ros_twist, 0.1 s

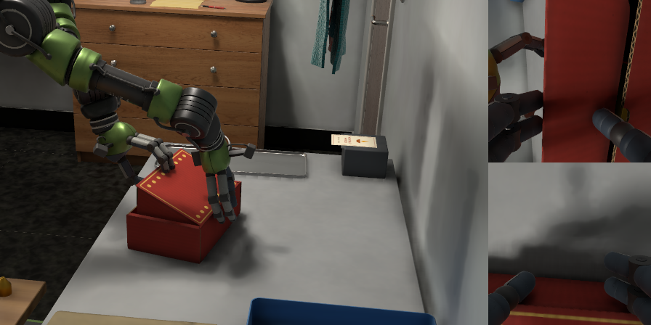R 586 -115 853, 27 -4 -96, -2 -100 4, 56, tips 0 -37 145, 12 36 147, -12 36 147. L 433 -83 897, 83 -21 -52, -50 12 -86, 39, tips 0 28 145, 12 -28 146, -12 -28 146. Camera 769 -1384 1486, -11 92 -38, 99 14 3

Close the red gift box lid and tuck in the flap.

right_twist: {linear: {x: 0.000, y: 0.000, z: 0.000}, angular: {x: 0.00, y: 0.00, z: 0.00}}
right_gripper: {position: 0.058}
right_thumb: {thumb_x: 0.000, thumb_y: 0.000, thumb_z: 0.000}
right_index: {index_x: 0.000, index_y: 0.000, index_z: 0.000}
right_middle: {middle_x: 0.000, middle_y: 0.000, middle_z: 0.000}
left_twist: {linear: {x: -0.017, y: 0.015, z: -0.025}, angular: {x: 0.14, y: 0.45, z: -0.14}}
left_gripper: {position: 0.039}
left_thumb: {thumb_x: 0.000, thumb_y: 0.025, thumb_z: 0.009}
left_index: {index_x: 0.000, index_y: -0.023, index_z: 0.005}
left_middle: {middle_x: 0.000, middle_y: -0.022, middle_z: 0.004}
